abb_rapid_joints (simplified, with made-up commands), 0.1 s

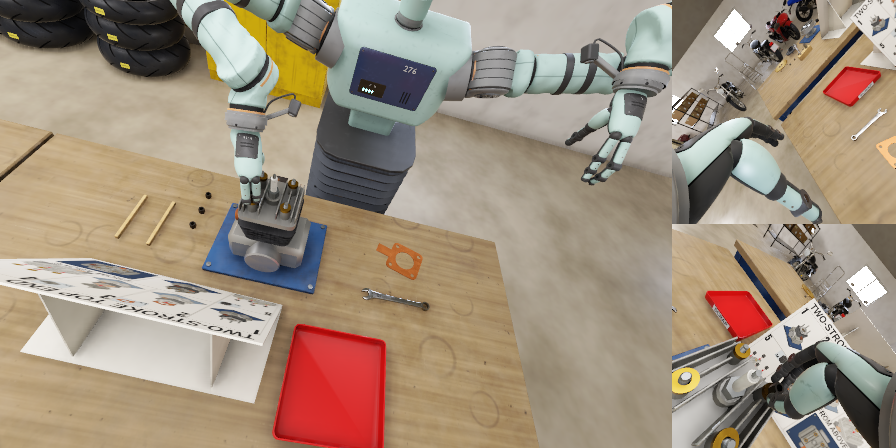R joints 122 82 -111 120 -119 55 -136, 515 -225 230, -1 0 -100, 98 21 -1, 11, tips 12 26 104, 21 50 105, 6 49 105. L joints 137 112 -89 127 -111 100 -167, 391 329 397, 0 0 -100, -100 0 0, 81, tips 13 10 103, 18 -89 104, 3 -90 105. Torso joints 210. Base. Camera 868 -106 665, -60 8 -79, -14 97 20
T_ROB_R: MoveAbsJ [122.5,82.5,-111.2,120.1,-119.0,55.4,-135.9], v10, fine, tool0;
T_ROB_R: g_MoveTo 10.9;
T_ROB_R: Set_thumb [12.4,25.8,103.8];
T_ROB_R: Set_index [20.5,49.8,105.3];
T_ROB_R: Set_middle [5.6,48.9,104.6];
T_ROB_L: MoveAbsJ [136.7,112.0,-89.4,126.8,-111.2,100.4,-167.0], v10, fine, tool0;
T_ROB_L: g_MoveTo 80.6;
T_ROB_L: Set_thumb [12.7,10.3,103.3];
T_ROB_L: Set_index [17.8,-89.0,104.3];
T_ROB_L: Set_middle [3.4,-89.5,105.2];
Set_torso [210.0];
Set_base [0.0,0.0,0.0];

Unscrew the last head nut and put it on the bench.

T_ROB_R: MoveAbsJ [123.5,79.4,-111.4,120.7,-125.2,64.5,-123.0], v150, fine, tool0;
T_ROB_R: g_MoveTo 22.3;
T_ROB_R: Set_thumb [12.4,21.0,104.0];
T_ROB_R: Set_index [20.6,56.5,105.6];
T_ROB_R: Set_middle [5.7,57.4,104.6];
